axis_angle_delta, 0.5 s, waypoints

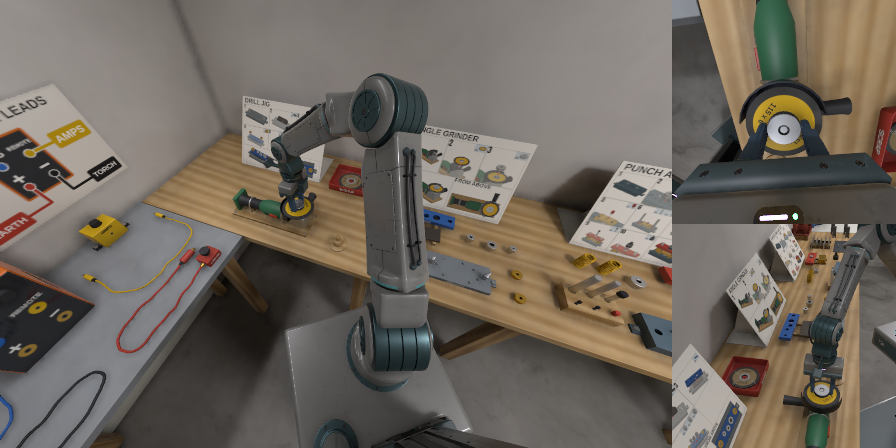R 565 111 118, 0 0 -100, 80 -60 0, 47. Camera -4 129 700, 60 -17 -79, -27 -96 0

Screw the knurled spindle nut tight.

position: 0.1 0.0 0.1; rotation: -0.04 -0.01 -1.00 9.7; gripper: 3.8
